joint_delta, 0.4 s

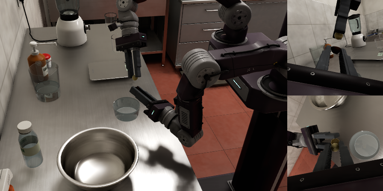R joints 5 43 90 45 60 103, 489 -62 201, 1 61 -79, 71 -56 -43, 20. L joints 0 84 103 121 105 -33, 489 -26 154, 54 -82 18, -71 -56 -43, 23. Torso joints 799. Camera 672 862 786, -19 -79 -59, -98 21 2

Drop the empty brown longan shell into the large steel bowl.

R507502500505502488499 L519494496470486516496
